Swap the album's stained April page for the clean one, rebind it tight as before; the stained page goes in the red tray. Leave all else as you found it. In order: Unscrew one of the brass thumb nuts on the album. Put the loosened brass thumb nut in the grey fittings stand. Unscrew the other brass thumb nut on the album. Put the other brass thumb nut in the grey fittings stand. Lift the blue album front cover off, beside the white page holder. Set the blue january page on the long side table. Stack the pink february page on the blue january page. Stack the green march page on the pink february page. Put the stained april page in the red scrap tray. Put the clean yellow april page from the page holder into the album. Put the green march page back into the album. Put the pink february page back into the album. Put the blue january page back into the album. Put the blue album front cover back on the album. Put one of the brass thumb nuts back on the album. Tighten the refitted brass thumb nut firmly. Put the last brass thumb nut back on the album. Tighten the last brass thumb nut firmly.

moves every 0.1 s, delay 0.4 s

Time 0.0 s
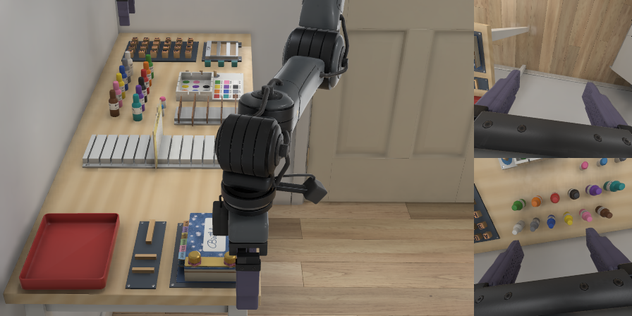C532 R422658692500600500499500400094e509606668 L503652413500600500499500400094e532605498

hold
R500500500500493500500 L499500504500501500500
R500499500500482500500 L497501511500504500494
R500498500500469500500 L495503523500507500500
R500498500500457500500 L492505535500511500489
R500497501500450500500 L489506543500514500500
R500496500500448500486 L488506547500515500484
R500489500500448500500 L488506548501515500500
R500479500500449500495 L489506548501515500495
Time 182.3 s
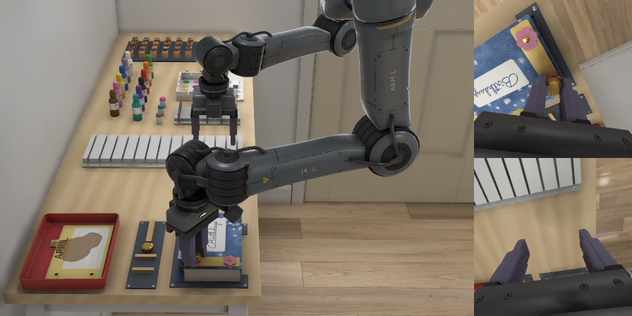C532 R487689568500600500600500499075e562640619 L479704483500600500429500430023e565640487

L499500500500558500500e498500500
L499500500500558500500e500500500
L499500500500558500500e500500500
L499500500500559500500e500500500
L500500500500559500500e499500500
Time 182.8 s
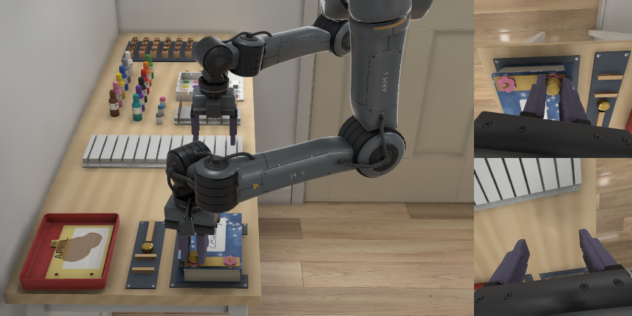C532 R487689568500600500600500499075e562640619 L479704483500600500406500534023e559641488

L500500500500558500500e500500499
L500500500500549500500
L500500499500527500500e499500500
hold
hold
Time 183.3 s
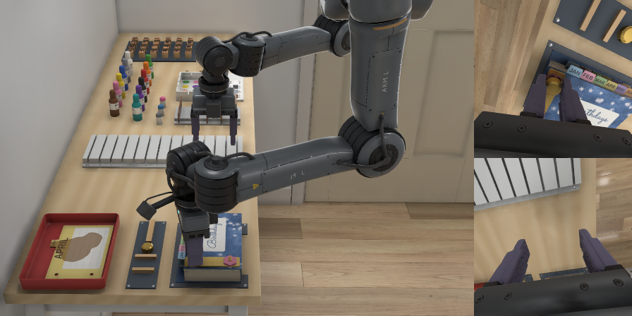C532 R487689568500600500600500499075e562640619 L479704483500600500490500600023e559641487

hold
L500500500500500500510
L500500500500500500508
hold
hold
hold
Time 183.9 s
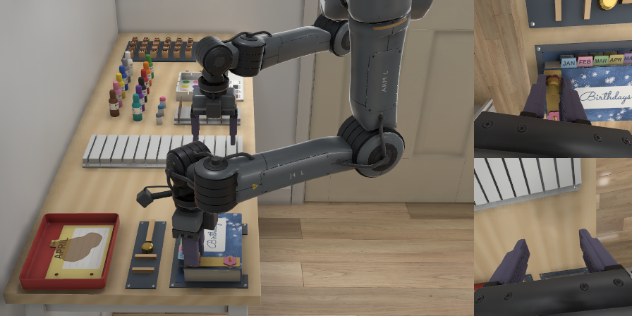C532 R487689568500600500600500499075e562640619 L479704483500600500525500597023e559641488

hold
L499500500500490500500
L499500500500468500500
L500500500500449500500
L501500500500442500500
L501500500500442500500
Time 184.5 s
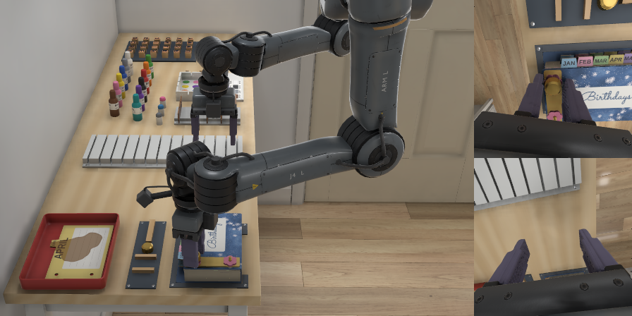C532 R487689568500600500600500499075e562640619 L479704483500600500525500597031e559641487

L500500500500443500500
L500500500500442500500
L500500500499442500500
L500500500499442500500
L500500500500442500500
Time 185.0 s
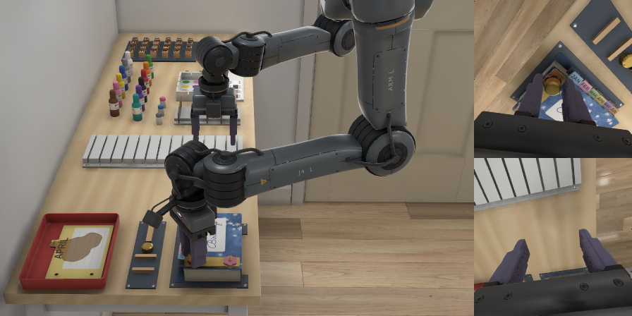C532 R487689568500600500600500499075e562640619 L479704483500600500440500580031e564640488

L500500500500442500500
L500500500500442500500
L500500499500442500500
L500500500500442500500
L500500500500442500500
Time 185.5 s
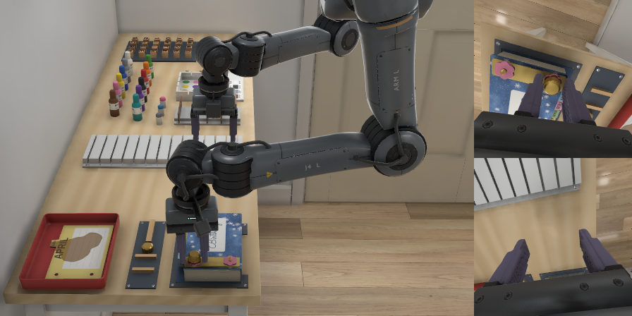C532 R487689568500600499600500499075e562640619 L479704483500600500402500480031e568640486

L500500500500442500500
L500500500500442499500
L500500500500442499500
L499500500500442500500
L500500500500442500500
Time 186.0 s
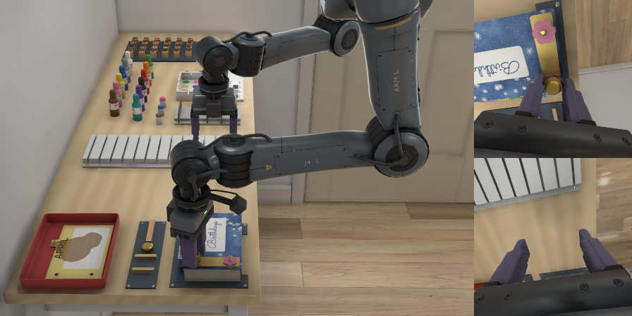C532 R487689568500600500600500499075e562640619 L479704483499600501476500403031e569639485

L500500500500442499500
L500500500500442499500e484502495
L500500500500442500500
L500500500500442500500
L500500500500442499500e491501496
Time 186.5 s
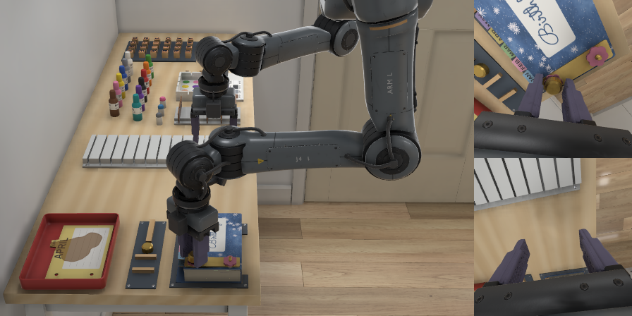C532 R487689568500600500600500499075e562640619 L479704483499600501577501436031e566640484

L500500499500442499500e497500495
L501500499500442499500e500500498
L500500500500441500500e500500499
L500500500499441500500e500500500
L500500500500442500500e500500500
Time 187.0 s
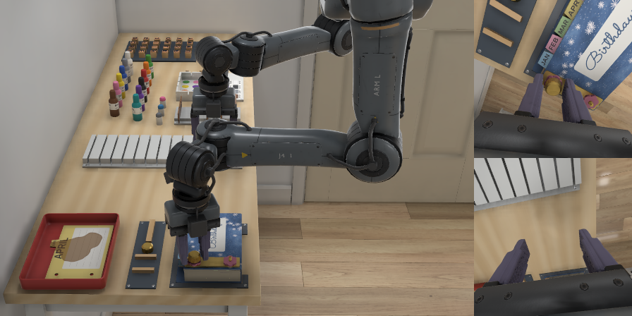C532 R487689568500600500600500499075e562640619 L479704483500600501591500541031e559641483

L500500500500442500500e499500500
L500500501500442500500e497500499
L499500500500451500469e496500500
L499500500500474500500
L500500500500492500500
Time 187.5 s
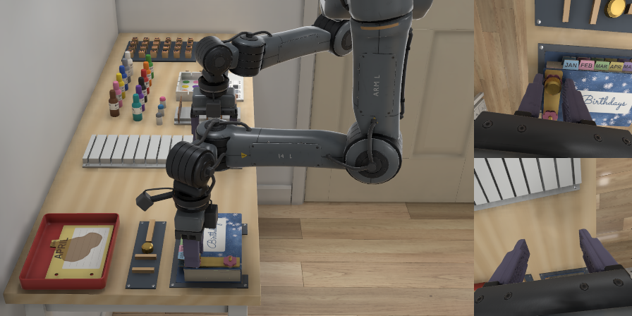C532 R487689568500600500600500499075e562640619 L479704483500600500502500600031e559641483

hold
hold
hold
L500500501500510500500
L500500501500533500500
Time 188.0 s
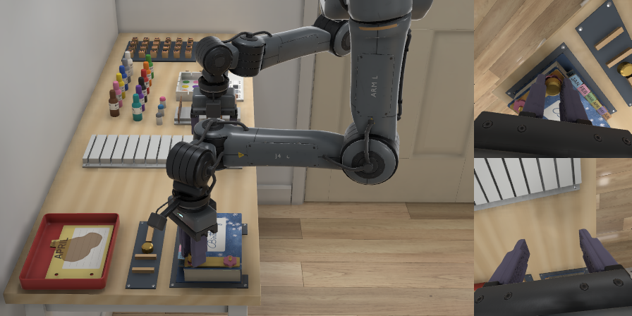C532 R487689568500600499600500499075e562640619 L479704483500600500438500579023e558641482

L500500500500551500500
L500500500500557500500
L500500500500559500500
L501500499500559500500
L501500499500558500500
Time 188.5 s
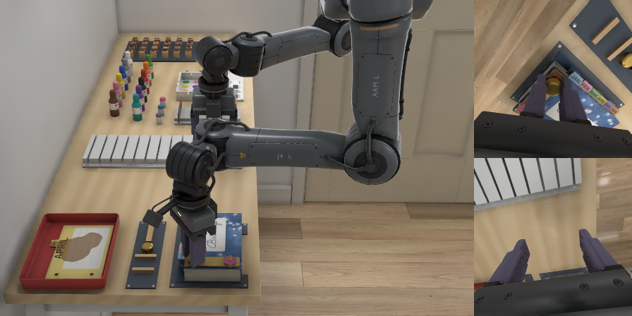C532 R487689568500600500600500499075e562640619 L479704483500600500458500591023e559641482

L500500499500558500500
L500500499500559500500
L500500499500559500500
L500500499500558500500
L500500499500558501500
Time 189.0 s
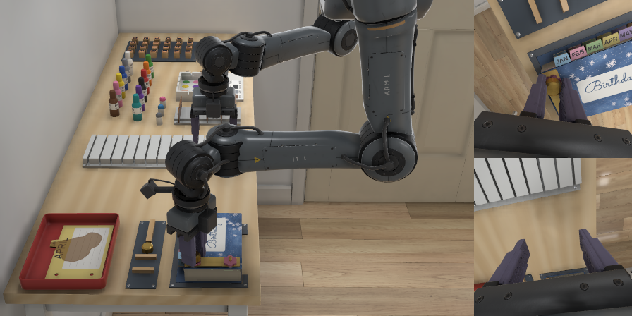C532 R487689568500600500600500499075e562640619 L479704483500600500563500578023e566640483

L499500499500558501500
L499500499500558500500
L499500499500559500500
L498500499500559501500
L498500499500558501500
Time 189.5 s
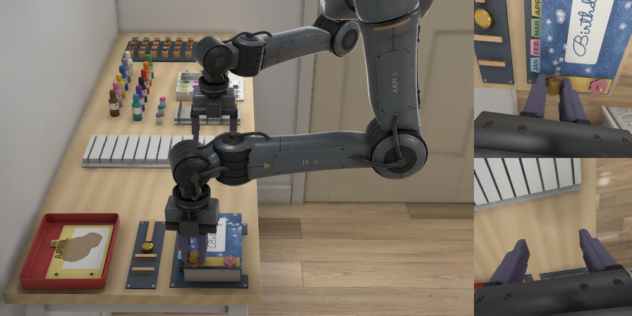C532 R487689568500600500600500499075e562640619 L479704483500600500597500477023e569640484

L498500499500558500500
L498500500500558500500
L498500500500558501500e488502502
L498500500500559501500
L498500500500558500500
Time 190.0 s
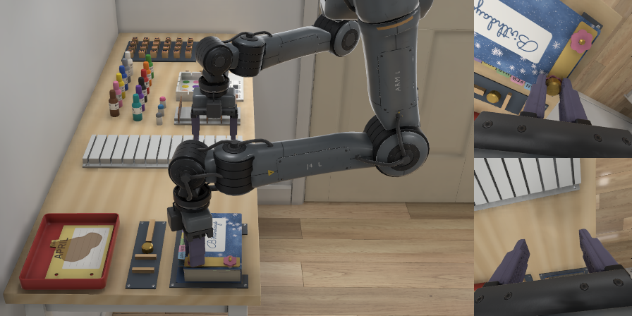C532 R488689568500600500600500499075e562640619 L479704483500600500521500402023e569640486

L498500500500558500500
L498500501501559500500
L499500500501558500500e490501500
L499500501500558500500e496500498
L499500501500558500500e499500499
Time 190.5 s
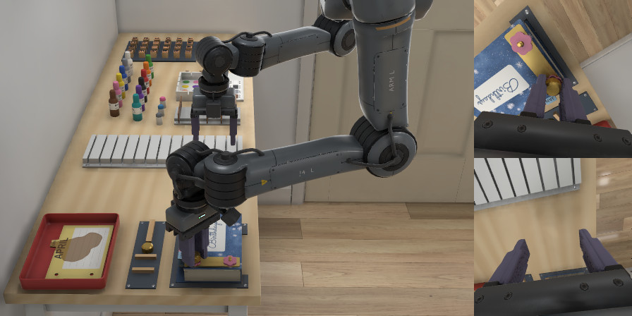C532 R487689568500600500600500499075e562640619 L479704483500600500421500438023e563641487

L499500501500559500500e500500501
L500500500500560500500e500500500
L500500500500560501500e499499499
L500500500501555500500e499500500
L500500500500546500500e499500502
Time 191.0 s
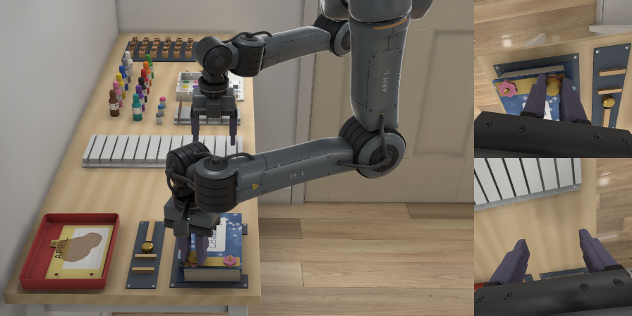C532 R487689568500600500600500499075e562640619 L479704483500600500410500544023e559641487

L500500500500536500500e499500500
L500500500500526500500
L500500500500518500500e501500500
L500500499500513500500
L500500499500508500500
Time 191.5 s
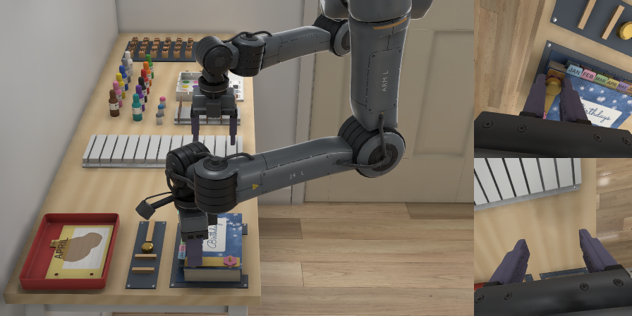C532 R487689568500600500600500499075e562640619 L479704483500600500492500600023e559641487

L500500499500504500500
hold
hold
L500500499500501500513
hold
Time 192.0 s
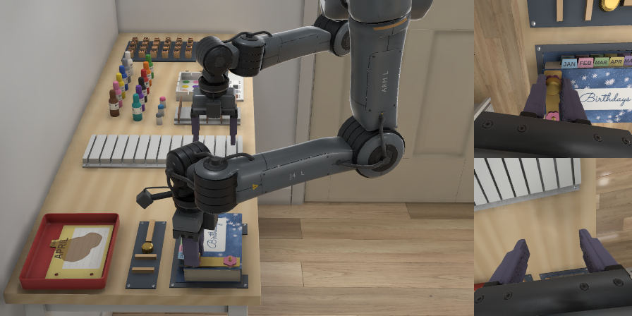C532 R487689568500600500600500499075e562640619 L479704483500600500523500597023e559641487

hold
hold
hold
L500500501500500500500
hold
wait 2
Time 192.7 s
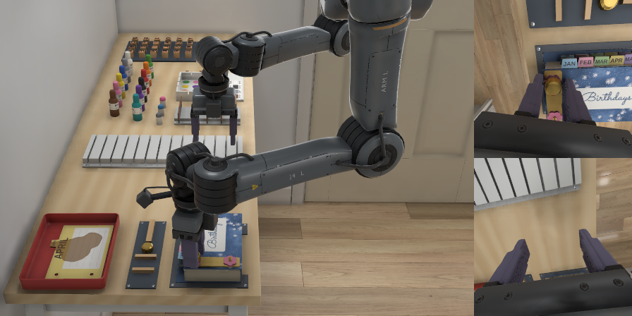C532 R487689568500600500600500499075e562640619 L479704483500600500524500597036e558641487

L500498500500489500500
L500495500500475500500
L500493500500462500500
L500491500500452500500
L499491501500447500500
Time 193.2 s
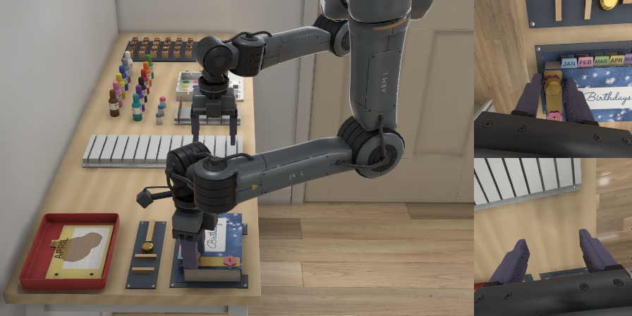C532 R487689568500600500600500499075e562640619 L479704483500600500522500598036e558641487

L498492502500446500500
L493495505500447500500
L488497509500446500500
L484498511499446500500
L483499512499446499500
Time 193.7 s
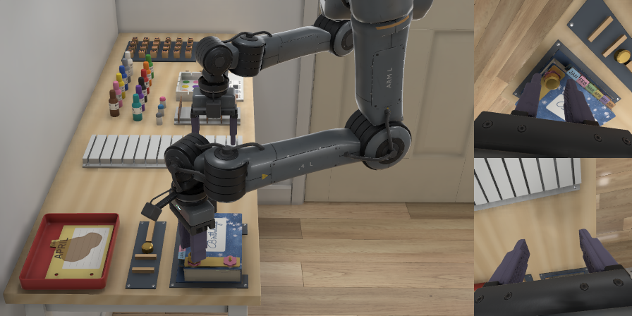C532 R487689568500600500600500499075e562640619 L479700483500600501442499581036e563640492

L484500512500446500500
L483500513500446501500
L484500513500446500500
L483500513500446500500
L483500512500445500500
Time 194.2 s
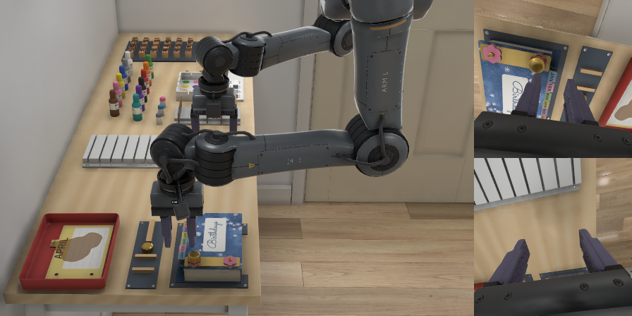C532 R487689568500600500600500499075e562640619 L471698489500600500400500491036e561641488

L483500512500445500500
L483500513500446500500
L484500512500446500500
L486502511500446500500
L488506509500446500500
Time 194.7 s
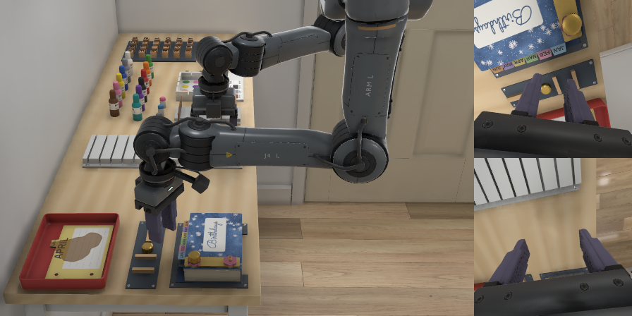C532 R487689568500600500600500499075e562640619 L462699496500600500458500409036e553642484

L491510507500445500500
L494513505500446500500
L498516502500448500500e488497520
L500518501500451500500e490496525
L500514501500462500500
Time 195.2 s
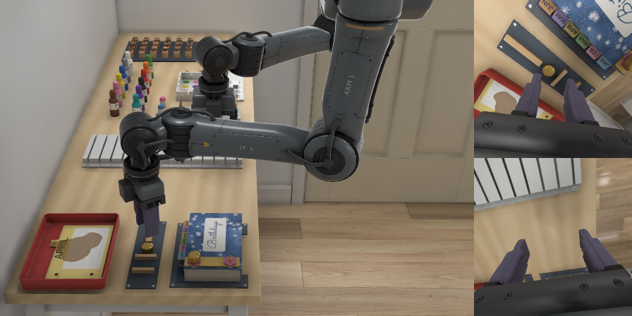C532 R487689568500600500600500499075e562640619 L454700502500600500558500418036e542641485

L500510500499475500500
L500505499499487500500
hold
hold
L500506500
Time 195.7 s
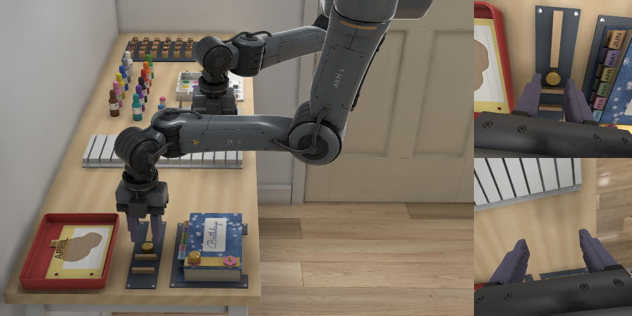C532 R487689568500600500600500499075e562640619 L453709503500600501600500492036e536640495

L500512500
L500513500
L500511500
L500507500
hold
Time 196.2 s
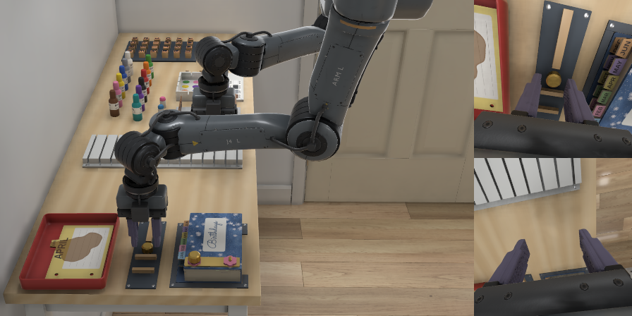C532 R487689568500600500600500499075e562640619 L453711502500600500600500499036e535639498

hold
L500500500500500500464
L500500500
hold
hold
hold
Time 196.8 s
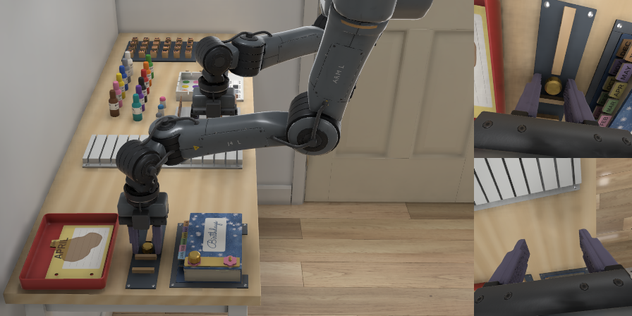C532 R487689568500600500600500499075e562640619 L453715502500600500600500499036e535639501

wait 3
L500487500
L500473499
L503465496
L509463494500500500500
L523474488
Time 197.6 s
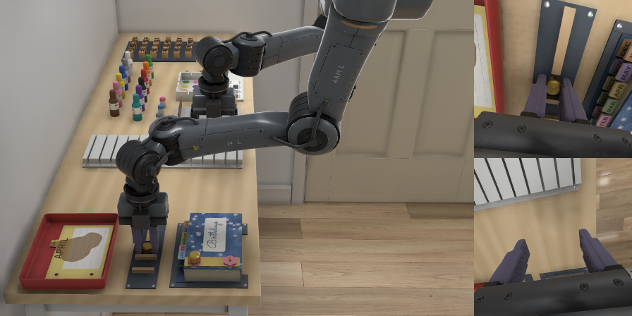C532 R487689568500600500600500499075e562640619 L453715502500600500600500499022e535639501

L536489480
L543498476
L545500475
L545501474
L544501474
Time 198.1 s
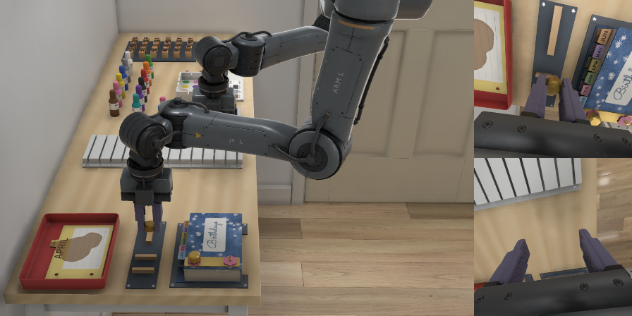C532 R487689568500600499600500499075e562640619 L458699499499600500600501498022e538641482

L543501475
L541501476e547492511
L530504482e536493521
L518507490e519497523
L507505496e507499514
